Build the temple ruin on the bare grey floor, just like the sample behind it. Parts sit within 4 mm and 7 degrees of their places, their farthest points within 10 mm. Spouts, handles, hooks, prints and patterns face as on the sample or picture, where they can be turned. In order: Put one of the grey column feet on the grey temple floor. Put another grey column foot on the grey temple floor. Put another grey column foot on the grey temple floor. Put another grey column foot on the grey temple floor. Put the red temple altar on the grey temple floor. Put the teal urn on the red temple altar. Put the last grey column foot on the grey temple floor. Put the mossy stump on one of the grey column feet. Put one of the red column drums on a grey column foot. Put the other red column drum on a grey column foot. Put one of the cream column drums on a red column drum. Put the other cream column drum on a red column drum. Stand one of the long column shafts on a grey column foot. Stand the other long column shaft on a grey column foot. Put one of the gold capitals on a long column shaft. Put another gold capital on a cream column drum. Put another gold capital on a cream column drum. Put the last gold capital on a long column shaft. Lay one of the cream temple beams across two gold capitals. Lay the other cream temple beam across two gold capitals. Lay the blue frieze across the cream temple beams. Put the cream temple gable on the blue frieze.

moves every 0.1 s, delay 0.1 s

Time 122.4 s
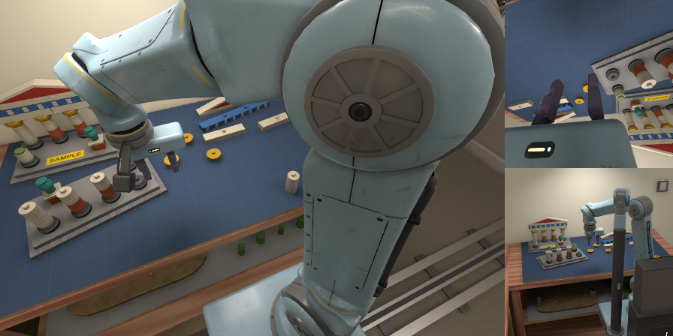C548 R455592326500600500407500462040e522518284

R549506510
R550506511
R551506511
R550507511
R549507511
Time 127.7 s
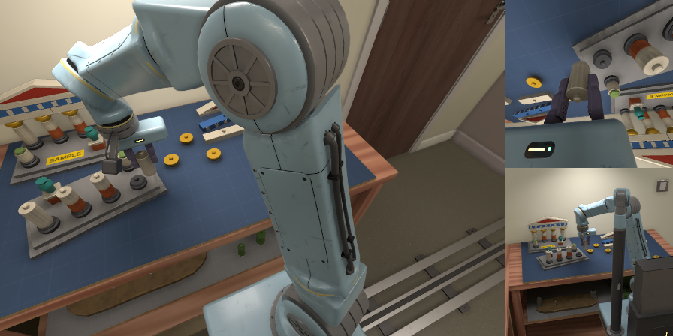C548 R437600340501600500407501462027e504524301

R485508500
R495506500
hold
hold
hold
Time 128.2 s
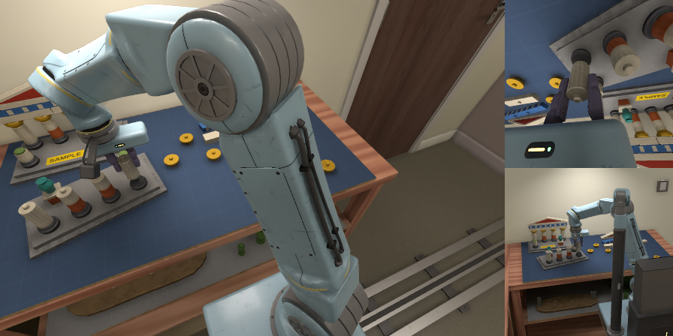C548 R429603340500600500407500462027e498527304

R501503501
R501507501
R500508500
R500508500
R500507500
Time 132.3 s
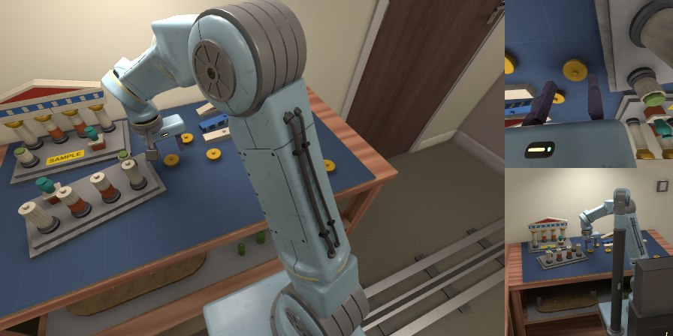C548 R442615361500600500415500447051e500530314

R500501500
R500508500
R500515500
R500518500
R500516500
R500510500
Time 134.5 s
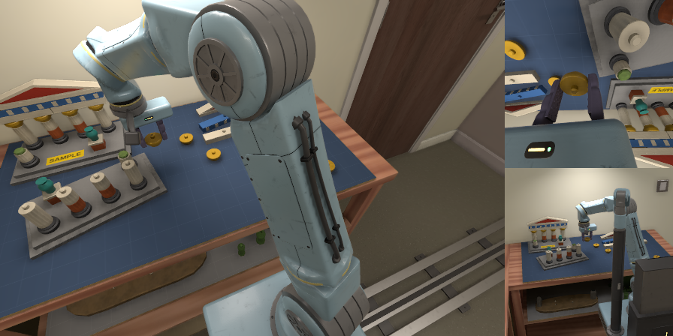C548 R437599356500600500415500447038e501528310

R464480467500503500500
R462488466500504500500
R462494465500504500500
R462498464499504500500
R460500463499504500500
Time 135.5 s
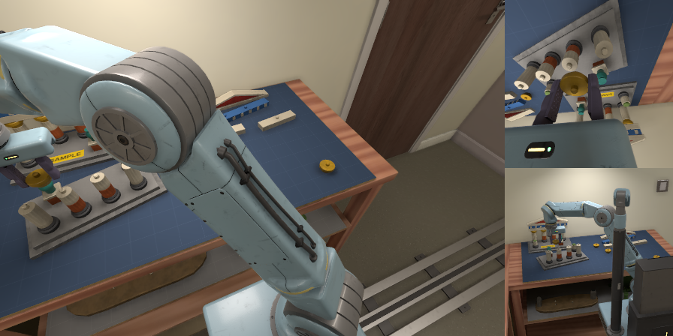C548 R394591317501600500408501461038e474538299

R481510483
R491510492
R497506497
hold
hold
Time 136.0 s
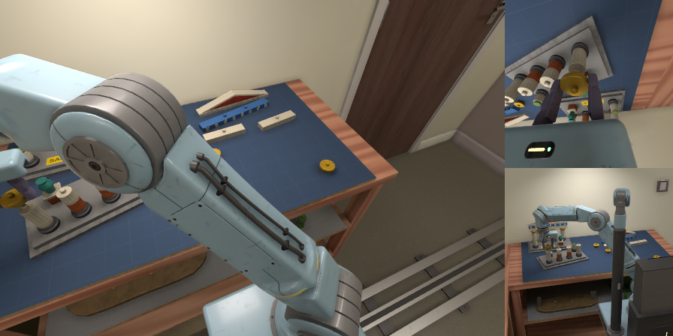C548 R389595312500600500408500462038e469542298

hold
R500503500
R500507500
R500508500
R500508500
R501507500
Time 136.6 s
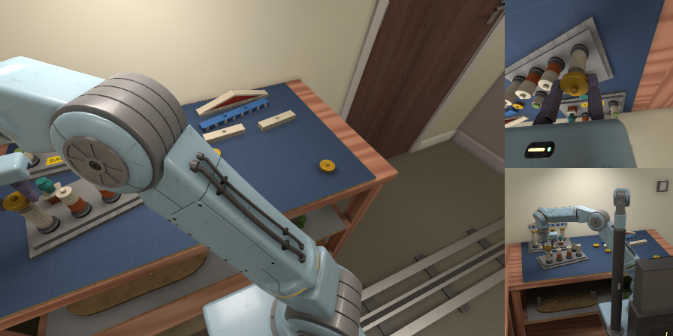C548 R389597312500600500408500462038e469542298

R500507500
R500507500e500501504
R500509500
R500504500
R500499500
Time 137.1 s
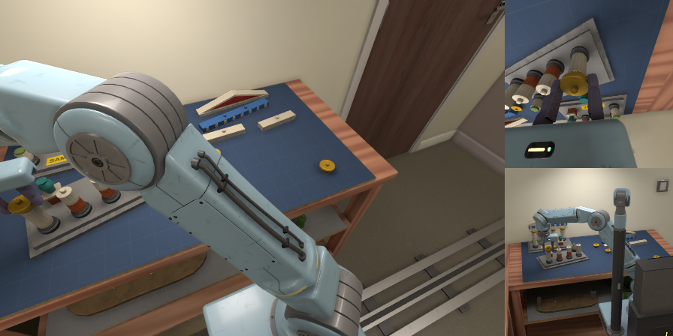C548 R389600312500600500408500462038e469542299

hold
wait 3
R500498500
hold
hold
R499498500500501500510
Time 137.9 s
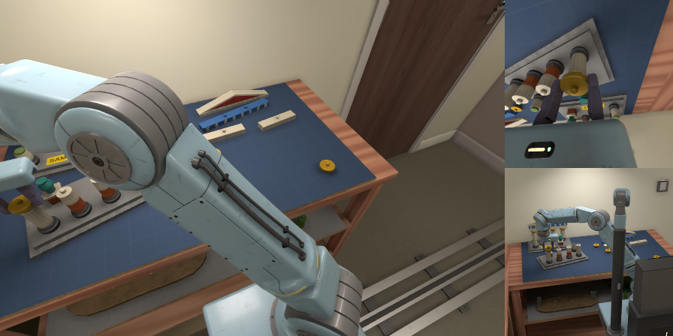C548 R389600312500600500408500462038e470542299

R499499500500501500507
hold
hold
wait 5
R500501500
hold
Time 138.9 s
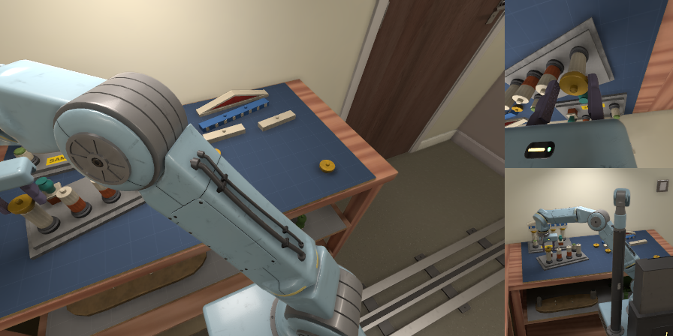C548 R389600312500600500407500462046e469542299

hold
hold
R499496499
R498490499
R499479499
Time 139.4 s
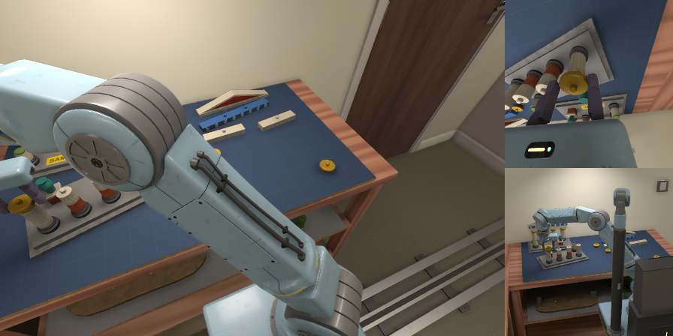C548 R388599311500600500407500462046e469542299

R502470502
R511470513
R520480525
R528495535
R531508537500499500505
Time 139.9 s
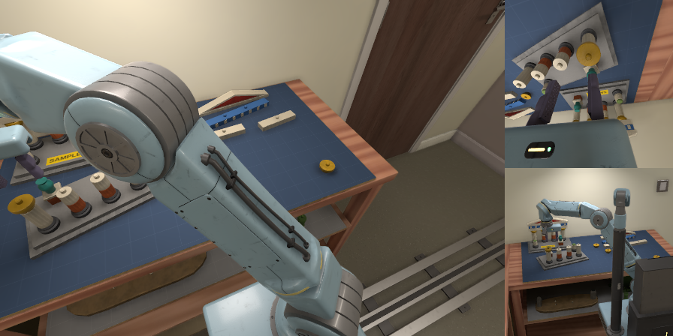C548 R394586319500600500407500462046e473540300

R532514539
R531514538
R532515539
R531515538
R531514538
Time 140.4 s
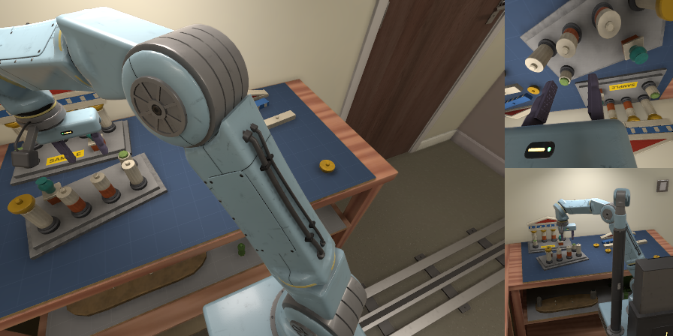C548 R412594340500600500408500462051e485534307

R532515539
R532514538
R532515539
R531515538
R531515538
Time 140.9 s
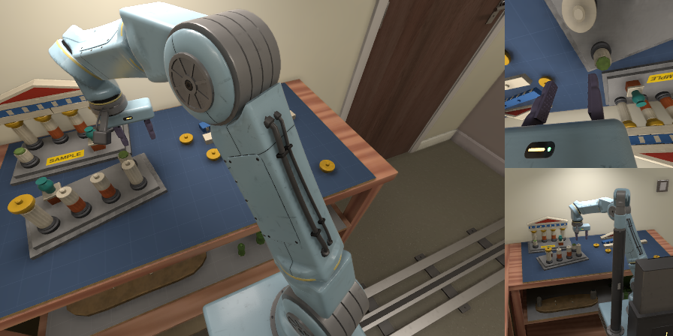C548 R429602361500600500408500461051e493532314

R532516539
R529517537
R526518532
R523518527
R514515517
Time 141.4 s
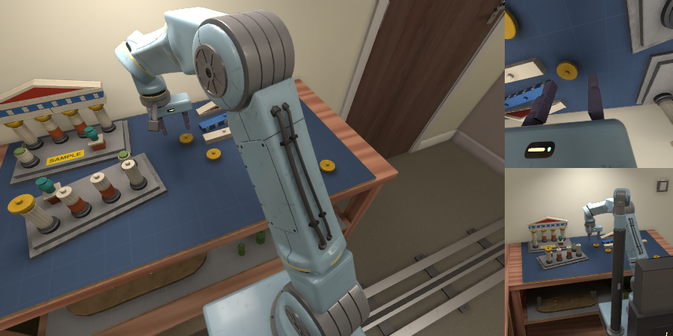C548 R446612381500600500408500461051e499535324

R506513508
R502507503
R501502501501501500500
hold
R500500499500500500500
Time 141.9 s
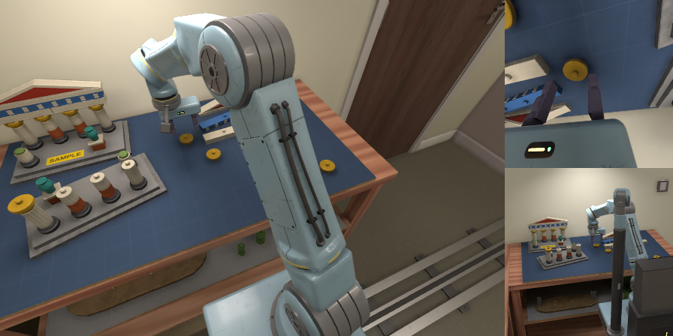C548 R448616384500600500407500462051e499536326

hold
R500501500
R499507500
R499515500e500504507
R500518500
R501516501
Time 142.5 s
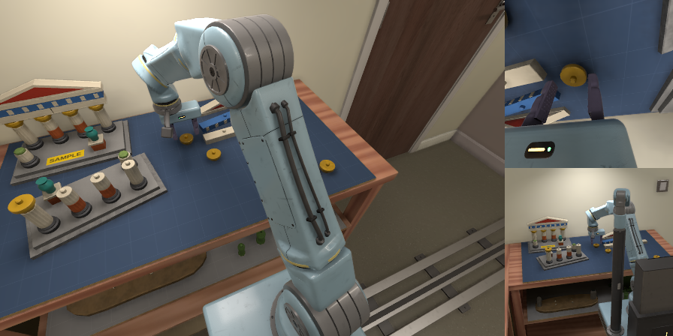C548 R448620383500600500408500462051e499537327

R500511500
R501505500500500500475
hold
R502500501
hold
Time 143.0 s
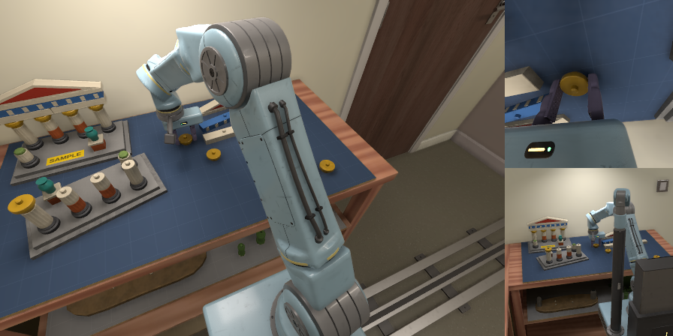C548 R448624384500600500408500462039e499538329

hold
hold
R500492500
R499482499
R497470495
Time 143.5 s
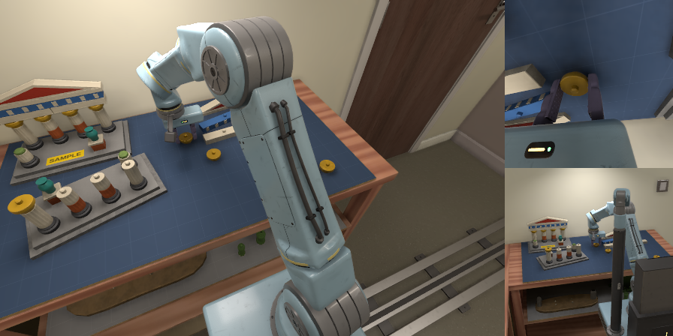C548 R448620384500600500408500462038e499537328

R493462490
R486460481
R479464472
R474472465
R471479462
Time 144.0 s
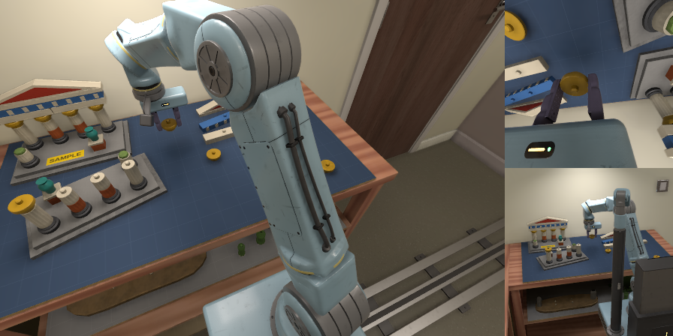C548 R441602374500600500408500462038e500533320

R470486460
R470490458
R469492458
R468492457
R469493458
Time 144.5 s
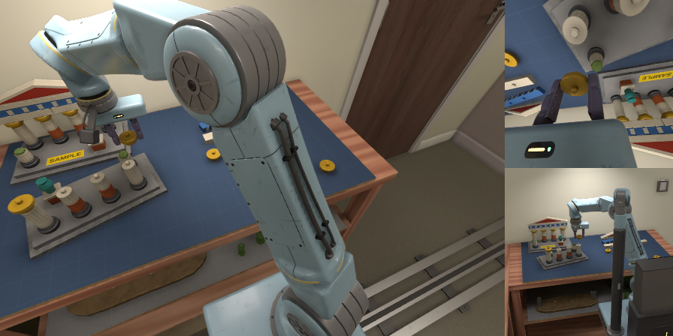C548 R424595352500600500408500462038e495531311

R469493458
R469494458
R469496458
R472498462
R476502468
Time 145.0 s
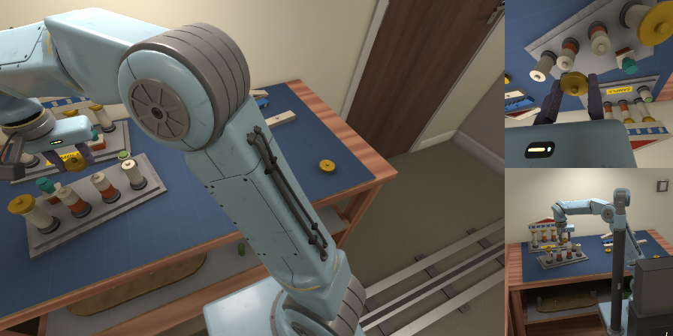C548 R408592329500600500407500462038e486532304

R485506479
R492508489
R498505497
hold
hold
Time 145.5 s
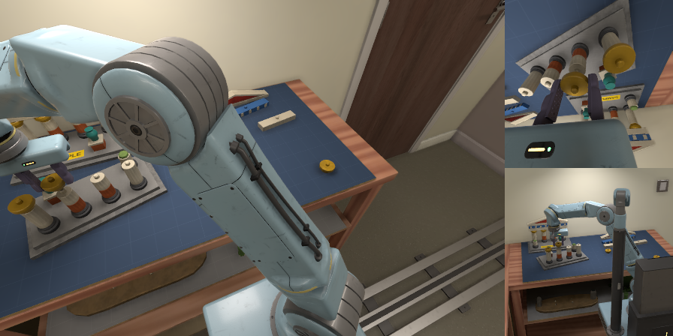C548 R402595321500600500407500462038e481535301

hold
R500504500
R500508500
R500509500
R500507500
R500506500
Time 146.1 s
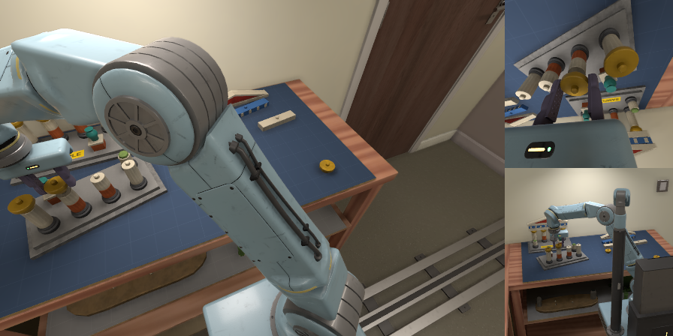C548 R402598321500600500408500462038e481535301

R500507501
R500508500
R500509500
R500504500
R500500500
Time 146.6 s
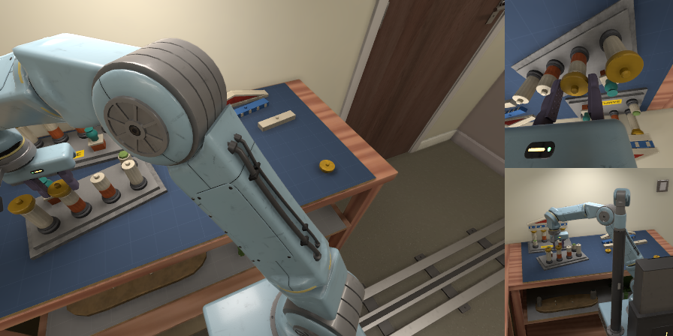C548 R402600321500600501408500462038e480535302

R500499500
hold
hold
R499499500500500500510
R499500500500500500508
hold
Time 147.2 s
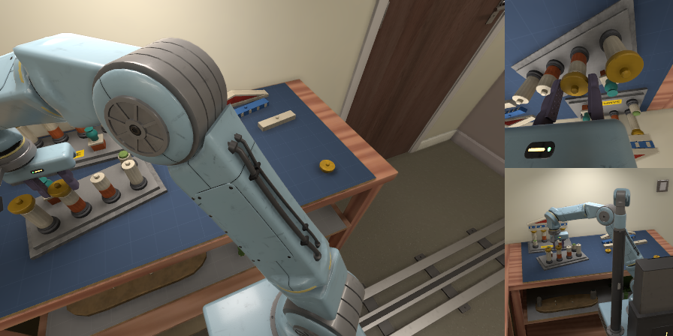C548 R402600321500600500408500462039e480535302

hold
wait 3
R499496499
R499490499
R499478500
R502468502
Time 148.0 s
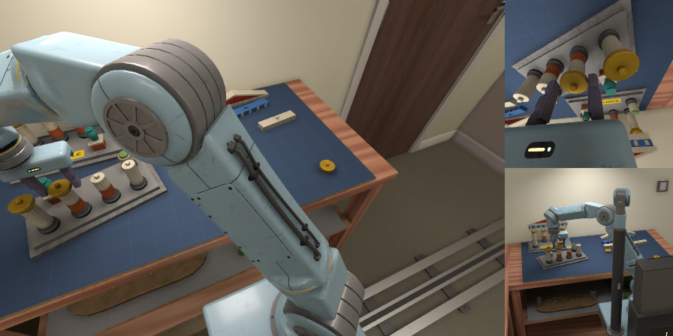C548 R401597321500600500408500462046e480535301

R514466509
R527473518
R537489526
R541505528500500500505
R542513529
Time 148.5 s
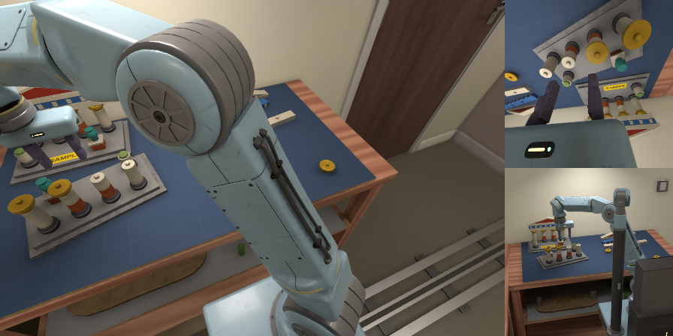C548 R412584328500600500407500462046e489530301

R542516529
R542517529
R543517529
R543517529
R542517530
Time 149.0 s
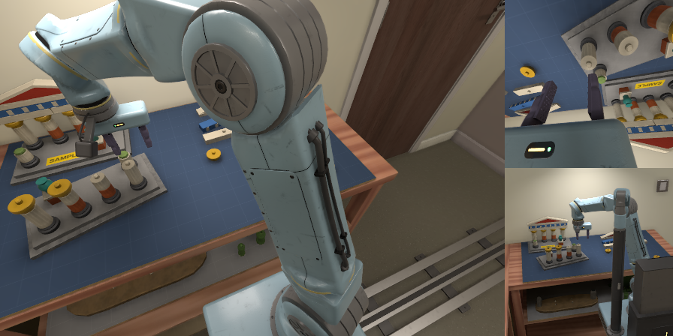C548 R435593343500600500408500462051e503525301

R542517529
R542519528
R541521528
R538522527
R533524523
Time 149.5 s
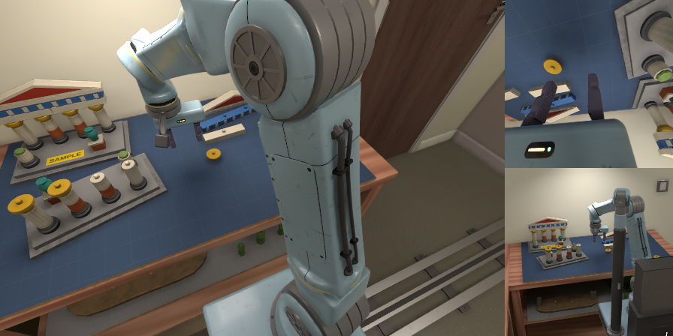C548 R458603359500600500408500462051e511523304

R526525518
R515522511
R506516505
R501508500
hold
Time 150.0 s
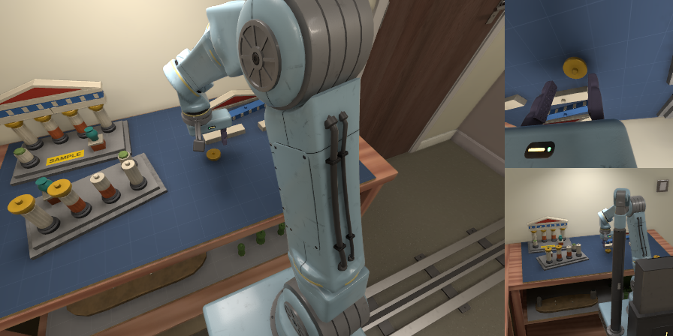C548 R469615367500600500408500462051e512525309

hold
hold
hold
R500508500
R500516500
R500518500
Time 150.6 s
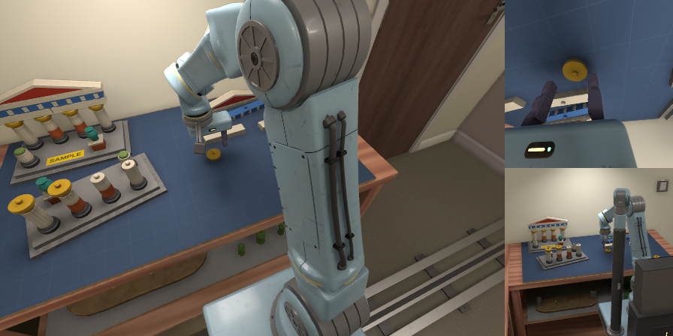C548 R469617367500600500408500462051e512525310

R500516500
R500511500
R500505500500500500475
R502501500
R502500501
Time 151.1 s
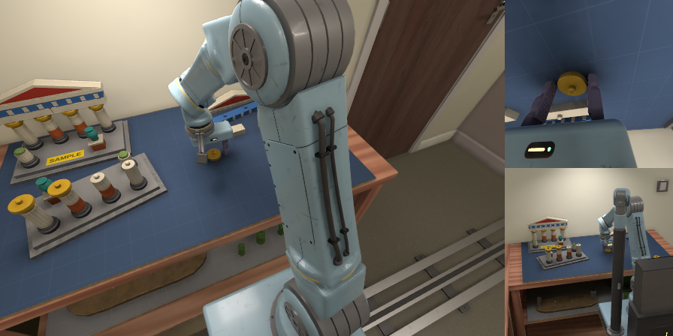C548 R470624367500600500408500462048e510526313

hold
hold
hold
hold
hold
R500493499
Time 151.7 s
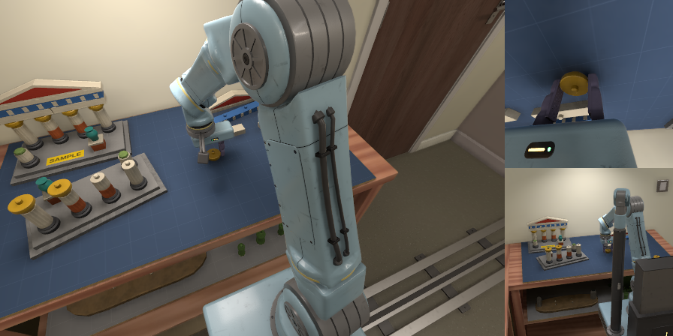C548 R470624368500600500408500462038e510526313

R497484498
R489474492
R479468486
R471467481
R466470477
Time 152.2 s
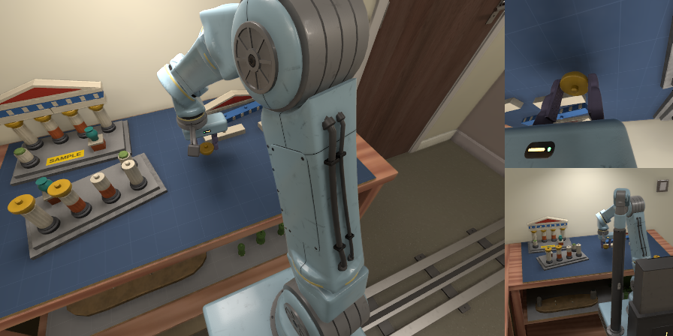C548 R465613364500600500408500462038e511524308

R463474475
R460476473
R460478474
R460478473
R459479472
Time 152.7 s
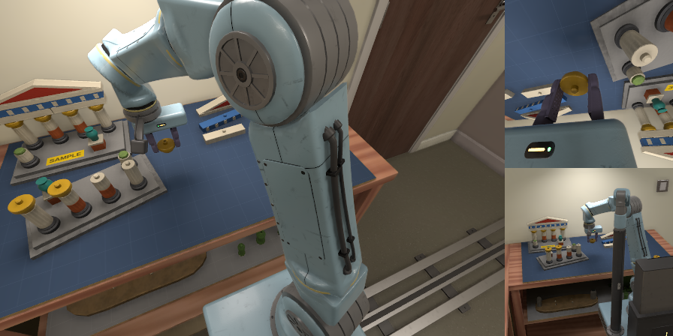C548 R445599351500600500408500462038e507524302

R460481473
R459483472
R459488473
R464499476
R472510481
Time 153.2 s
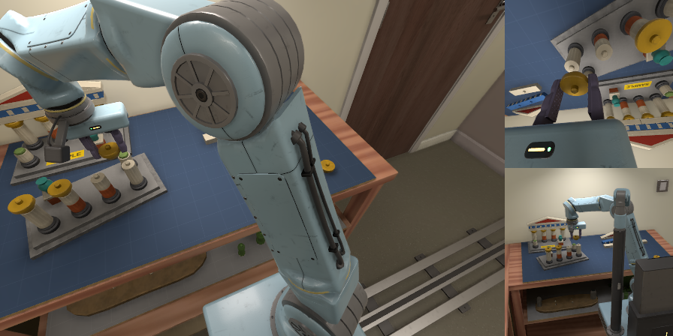C548 R421589334500600500407500462038e494528301

R484516489
R495514497
R500508500
hold
hold
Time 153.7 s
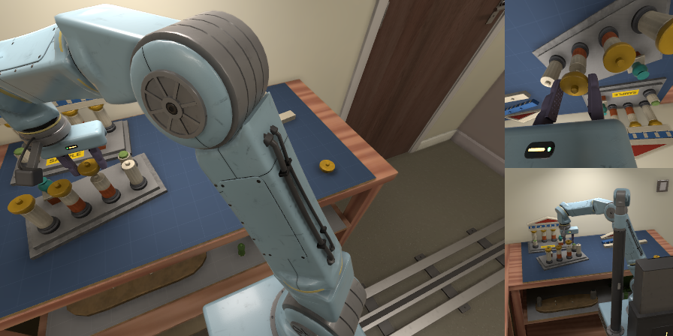C548 R415595330500600500408500462038e490530302

hold
R500504501
R500507501
R500508500
R501507499
R500507500
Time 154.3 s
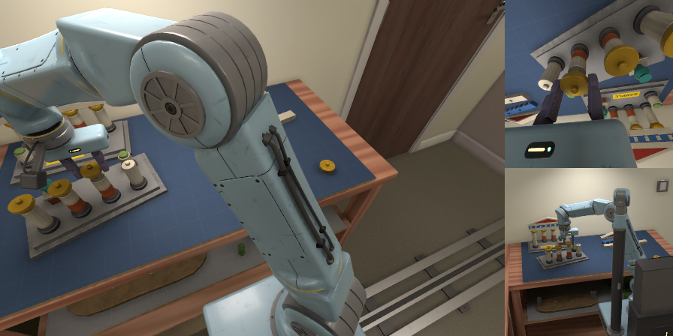C548 R415597331500600500408500462038e490530302

R500507500
R500508500
R500509500
R500505500
R500500500
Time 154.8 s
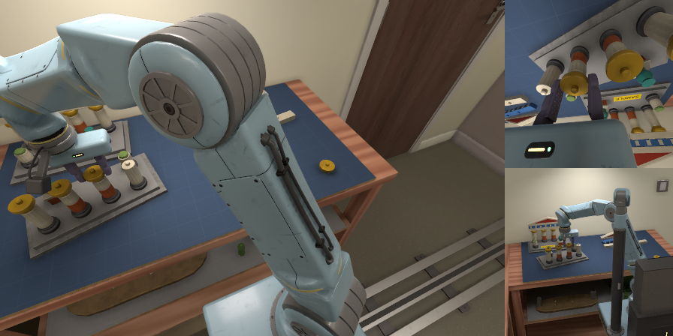C548 R415600330500600501408500462038e490530302

R500499500
hold
hold
R499499500500500500510
R499500500500500500508
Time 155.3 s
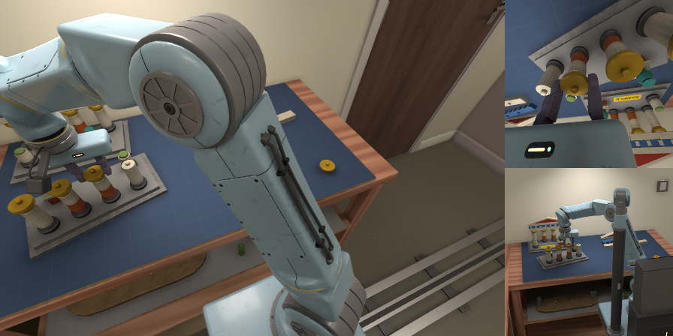C548 R415600330500600500408500462038e490530302

hold
hold
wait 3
R499496499
R498490499
R499478500
